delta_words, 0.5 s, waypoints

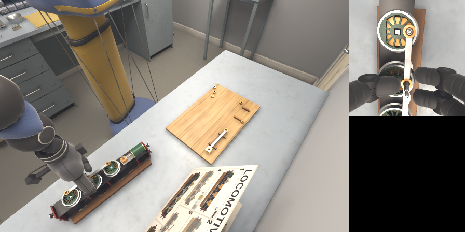R -290 539 183, -1 100 0, -65 -1 76, 16, tips 0 -20 158, 15 18 160, -15 19 160. Camera 633, -3 79 61, 100 3 0

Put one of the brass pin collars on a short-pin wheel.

R right 24 up 47 away 23 tipnear 5 ccw 1 tipright 1 open 3t500498500i500503499m500501500
